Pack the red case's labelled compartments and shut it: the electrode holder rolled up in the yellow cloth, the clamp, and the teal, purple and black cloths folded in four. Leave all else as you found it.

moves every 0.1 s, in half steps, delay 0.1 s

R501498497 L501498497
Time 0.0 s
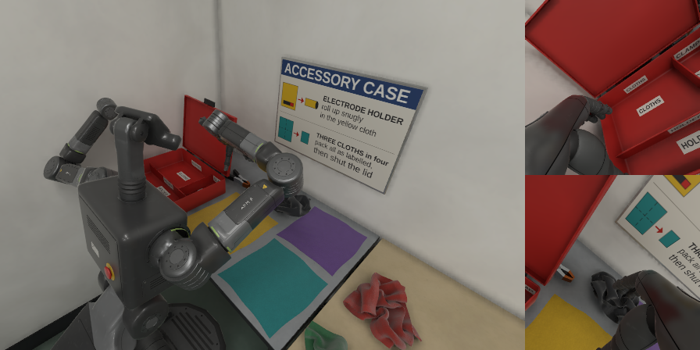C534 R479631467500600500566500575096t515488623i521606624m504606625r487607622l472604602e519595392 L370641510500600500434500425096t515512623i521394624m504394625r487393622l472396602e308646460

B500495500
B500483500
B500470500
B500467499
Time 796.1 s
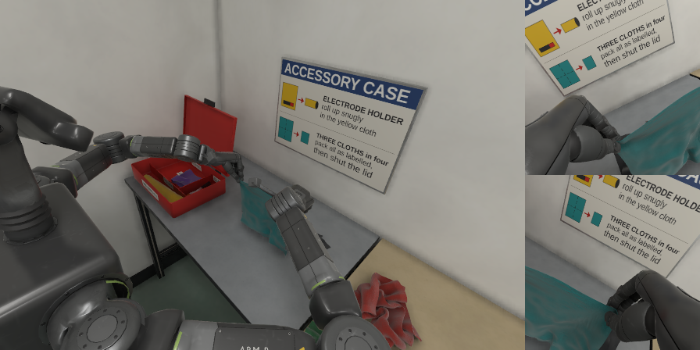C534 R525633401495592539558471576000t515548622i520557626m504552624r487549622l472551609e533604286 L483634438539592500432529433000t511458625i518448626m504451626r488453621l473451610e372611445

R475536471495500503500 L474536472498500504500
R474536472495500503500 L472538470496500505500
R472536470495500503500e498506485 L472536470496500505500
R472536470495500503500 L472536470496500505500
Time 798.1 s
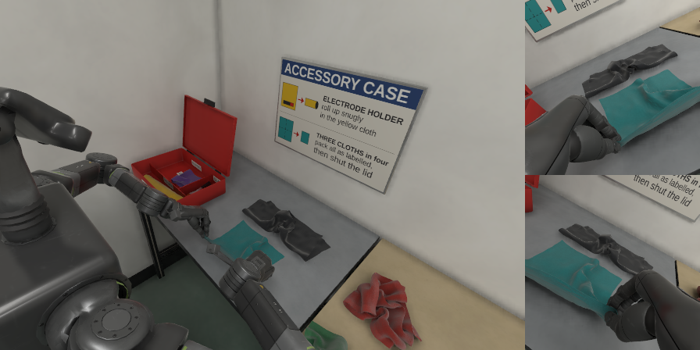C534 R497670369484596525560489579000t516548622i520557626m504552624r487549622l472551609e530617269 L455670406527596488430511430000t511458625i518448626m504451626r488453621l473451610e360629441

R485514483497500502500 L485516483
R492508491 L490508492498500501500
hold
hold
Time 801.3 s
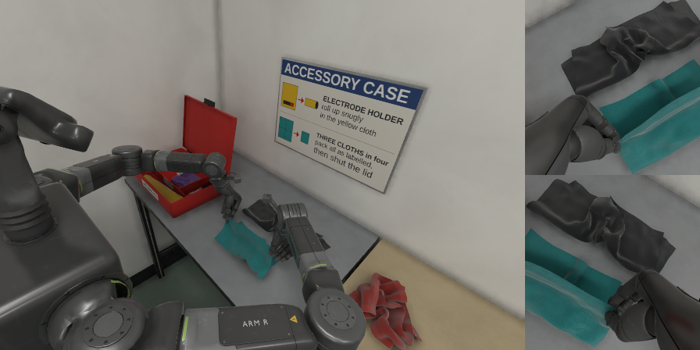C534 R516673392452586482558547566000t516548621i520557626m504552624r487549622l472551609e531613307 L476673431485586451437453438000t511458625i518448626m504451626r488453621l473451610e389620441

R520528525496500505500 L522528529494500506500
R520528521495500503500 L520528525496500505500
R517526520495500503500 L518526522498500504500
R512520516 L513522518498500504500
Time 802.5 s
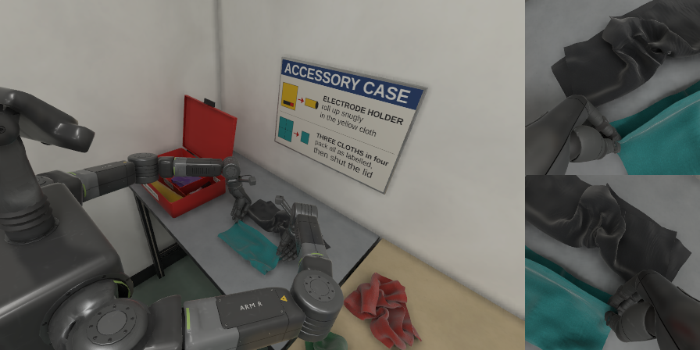C534 R522682400447582477556554563000t516548621i520557626m504552624r487549622l472551609e528617317 L483682440479582446440446441000t511458625i518448626m504451626r488453621l473451610e400623436

R502498503t501506497i500490496m500499499r500503500l500503500 Lt506481493i502512496m500503497r500496501l499496500
R501494502t500497501i500495498m500502500r500506500l500505500 L501494502t505490497i502508498m500502498r500498500l500497500
R500490500500500500500t499484503i501505499m500510501r500512500l500514500 L498490501t504503499i502497500m500493500r500492500l500493500
R500490500t499487503i500500499m500505501r500507500l500506500 L498490501t503498499i501500500m500500499r500499500l500498500
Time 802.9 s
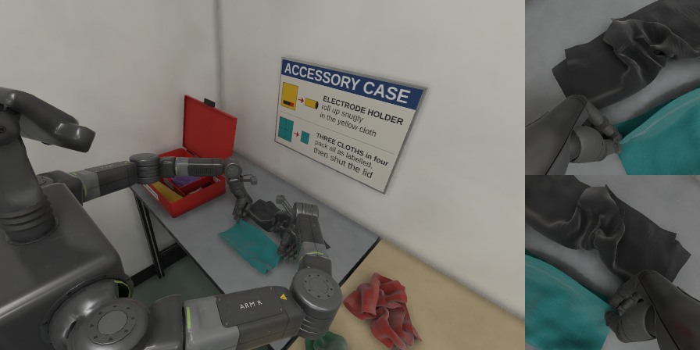C534 R523682400447582477556554563000t515544622i521557625m504556625r487555622l472557609e527617318 L484682441479582446440446441000t512460626i520450626m504448626r488450621l472447610e402623436

R500490500t499484503i500506500m500509501r500509500l500507500 L500492500t504502498i501494499m500495499r500494500l500495500
R498492501t500495501i500502500m500502500r500503500 L500492500t504499498i502495499m500500499r500499500l500498500
R498492501t500492500i500507500m500507500r500508500l500508500 L500492500t504505498i501490497m500494500r500493500l500495500
R500492500t500500499i500501500m500501500r500502500l500503500 L500492500t501503499i501494499m500498500r500497500
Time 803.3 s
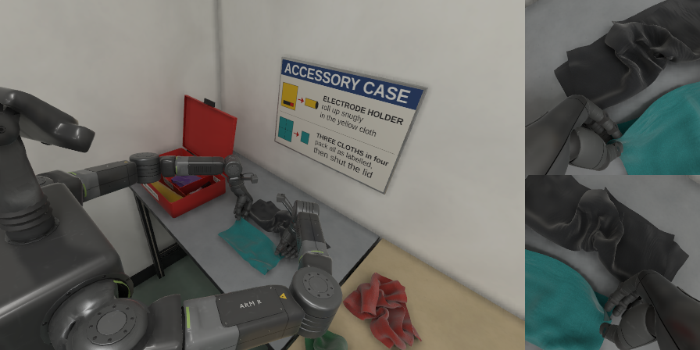C534 R523681401447582477555554563016t515531625i521562625m504562625r487562622l472563609e527617318 L484680441479582446440446441000t516460624i521445625m504446625r488446621l472444609e402622436

R500492500t500494500i500506500m500506500r500506500l500507500 L500492500t499508501i499493501m500492500r500492500l500494500
R500490500t500491500i500510500m500509500r500510500l500510500 L498490501l500493500
R502482496503500498500t500485500i500515500m500515500r500514500l500514500 L494484501503498498500t499510501i499492501m500489500r500490500l500492500
R505472490507500496500t500484500i500516500m500516500r500515500l500515500e509484476 L488474503508496498500t499504500i500498500m500497500r500497500l500495500
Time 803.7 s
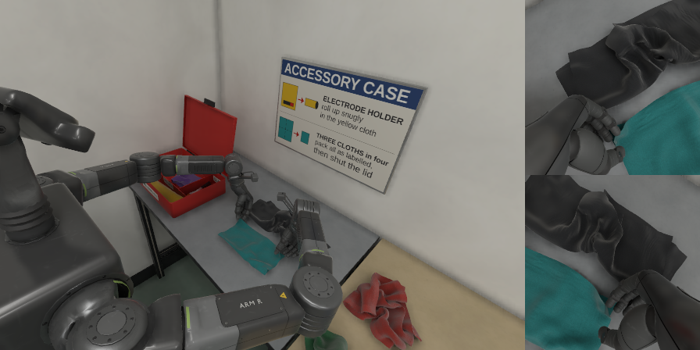C534 R523679401447582477555554563032t515523625i521571625m504571625r487572622l472574610e527616318 L485679442479582446440446441016t516468624i521437625m504438625r488437621l472436610e402622436

R508460481512498493500r500511500e515478463 L483464503513496494500t500507500i500494500m500493500r500493500l500493500
R511452475516496492500e518478452 L479456503517496494500t500502500i500498500m500498500r500498500l500497500
R511450468519498493500l501502500 L478456499517492494500t500507500i500493500m500493500r500493500l500492500
R512446462521500497500 L481456495517488494500t500503500i500498500m500498500r500498500l500497500
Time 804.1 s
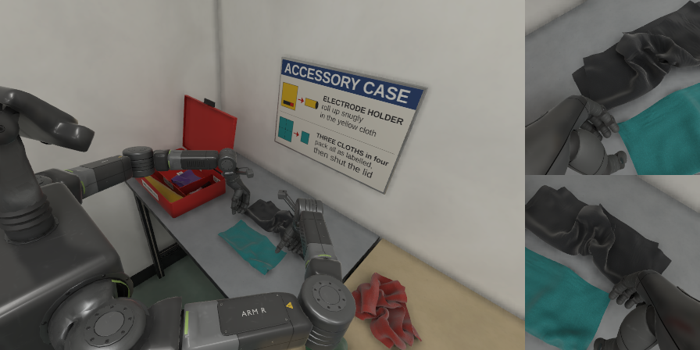C534 R526670396452587486557543570059t515510625i521584625m504584625r487585622l472587610e531611307 L481671443485588455441456432029t515475624i521431625m504431625r487430622l472428610e394617440

R511448456521500499500 L484460489517486497500t500507500i500493500m500493500r500493500l500493500
R511450452521500499500 L486466485517484497500t500503500i500498500m500498500r500498500l500498500e482476509
R509452450520500502500 L489470481515482498500t500507500i500493500m500493500r500493500l500493500
R508452448520500502500 L488470479515482498500t500502500i500498500m500498500r500498500l500498500
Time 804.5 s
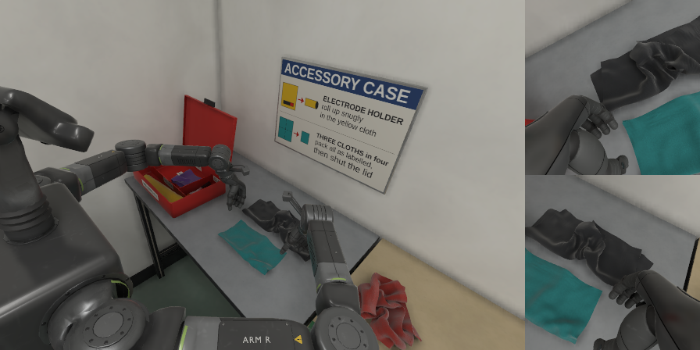C534 R529660388453588499558532575060t515509625i521584625m504584625r487585622l473587610e533609290 L479664440492593465448466421041t515481624i521425625m504425625r487425622l472422610e389613442

R507454449520500502500 L488470479515482498500t500507500i500493500m500493500r500493500l500493499
R508454451521500499500 L489468481515482498500t500502500i500498500m500498500r500498500l500498499
R507454454519500500500 L489472481515484498500t500507500i500493500m500493500r500493500l501495500
R506458456517500501500 L490474483515486498500t500502500i500498500m500499500r500498500l500499500
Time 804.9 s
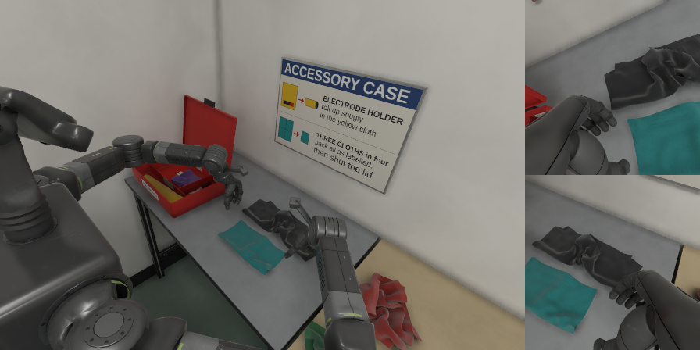C534 R531650378453587512558520579060t515509625i521584625m504584625r487585622l473587610e532608274 L477658437498597475459477412052t515486624i521420625m504419625r487419622l472417609e389610443

R504466465514498501500 L492478486511488498500t500507500i500493500m500494500r500493500l500494500
R502476476512498500500 L494484490506490499500t500511500i500490500m500490500r500490500l500491498
R500486488 L494490494t500512500i500489500m500488500r500489500l500490498
L496496498
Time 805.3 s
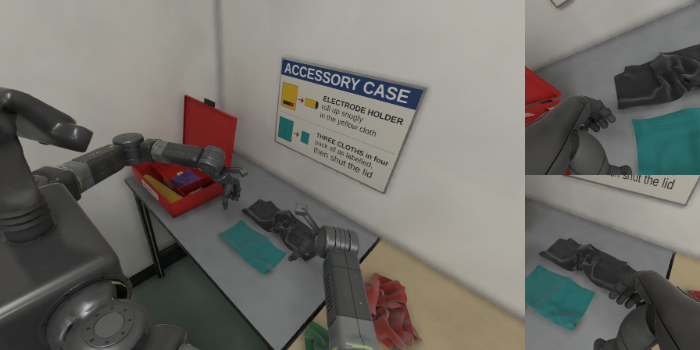C534 R532645372452586519557514581060t515509625i521584625m504584625r487585622l473587610e530607266 L476655435500598481465482408074t515497624i521409625m503409625r487408622l472407608e390608443

L498498501500500500500l500497499
hold
hold
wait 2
R495496499 L496496498
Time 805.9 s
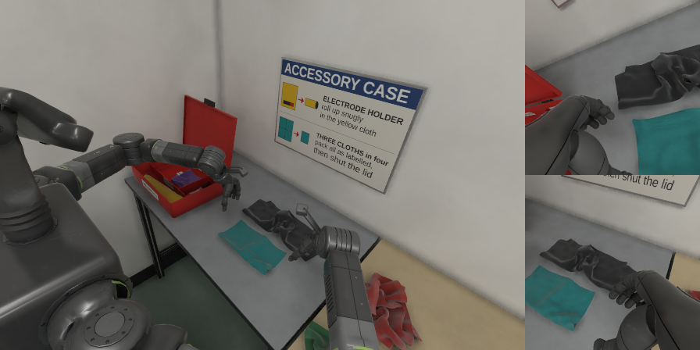C534 R532645373452586519557514581060t515509625i521584625m504584625r487585622l473587610e530607266 L476655435500598481465482408080t515501624i521406625m503405625r487406622l472404607e390608442

hold
hold
R497498499 L496498500
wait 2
L502500496502496499500
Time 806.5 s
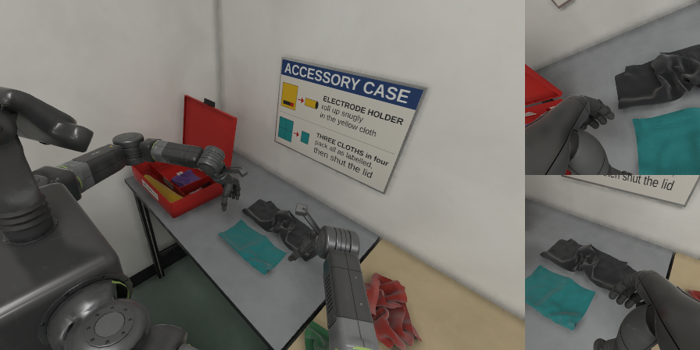C534 R531645372452586519557514581060t515509625i521584625m504584625r487585622l473587610e530607265 L476655434500598481465482408080t515501624i521406625m503405625r487406622l472404607e390608443

L505502492503490501500
L512504488504482502500
L515504486504476502500m501501500
L517504482504474502500e545496485
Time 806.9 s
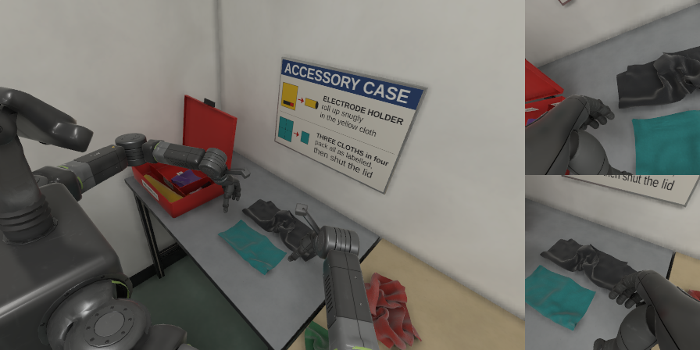C534 R531645372452586519557514581060t515509625i521584625m504584625r487585622l473587610e530607265 L478656433501599483474484405080t515501624i521406625m503405625r487406622l472404607e396608441

L517504482504472502500
L517504482504472502500
L517504482504472502500t500499500
L519506481504472502500
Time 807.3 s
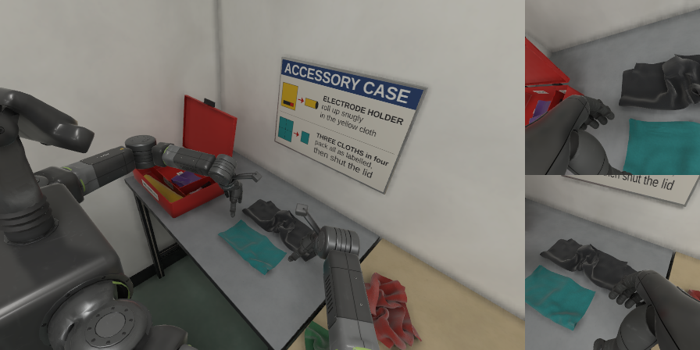C534 R531645372452586519557514581060t515509625i521584625m504584625r487585622l473587610e530607265 L482657430503599486493486401080t515501624i521406625m504406625r487406622l472404607e405608437

L519506481504472502500e551490472
L520506483504472502500e546478472
L520504483504470502500i500501500l500501500e547474469
L519506481504470502500e552476466
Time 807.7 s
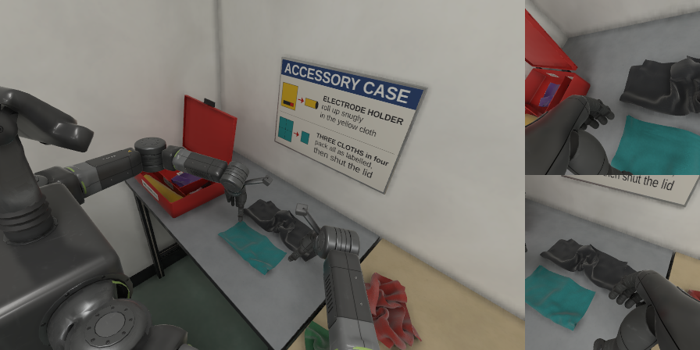C534 R531645372452586519557514581060t515509625i521584625m504584625r487585622l473587610e530607265 L486659426503599488511488401079t515500624i521406625m504406625r487406622l472404607e412606433

L519504481504472502500e547478465
L518508484505472504500e545484461
L518512484505472504500e545496459
L516520484504472502500
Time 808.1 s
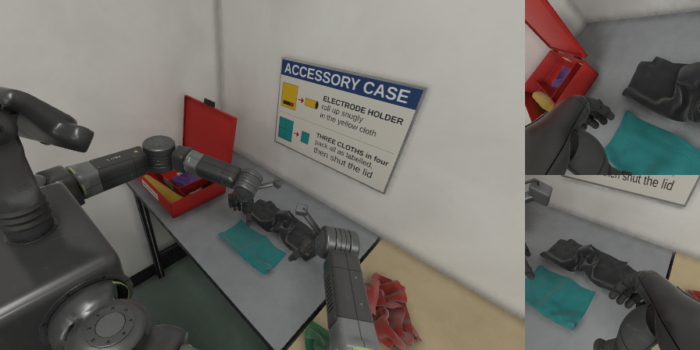C534 R531645372452586519557514581060t515509625i521584625m504584625r487585622l473587610e530607265 L491660423503600492532491406079t515500624i521407625m504406625r487406622l472405607e422602425

L516522484504472502500
L516524484504472502500
L516526484505472504500
L516526484507470503500
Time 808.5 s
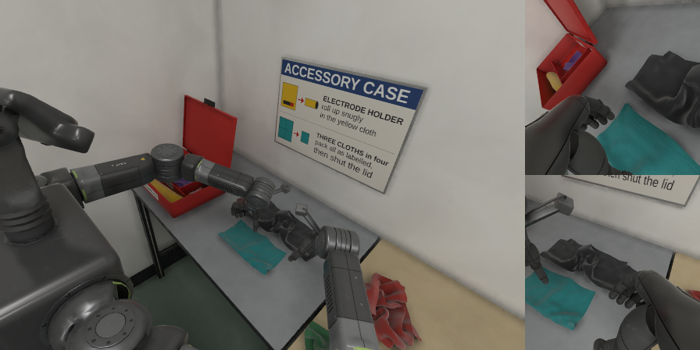C534 R531645372452586519557514581060t515509625i521584625m504584625r487585622l473587610e530607266 L495665420502600495551495414079t515500624i521407625m504406625r487406622l472405607e431606417

L516526484505472501500
L517528485505472501500
L513530487504474502500
L509534488504480502500
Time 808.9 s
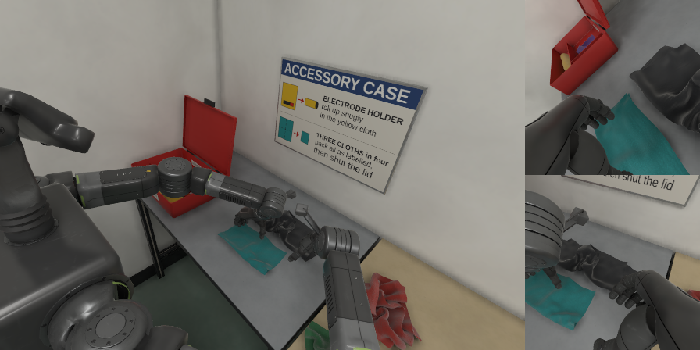C534 R531645372452586519557514581060t515509625i521584625m504584625r487585622l473587610e530607266 L499672416500600500570500428079t515500624i521407625m504406625r487406622l472405607e440612401

L505538492503488501500
L501538497
L497532499e502536476
L495518499e497530488
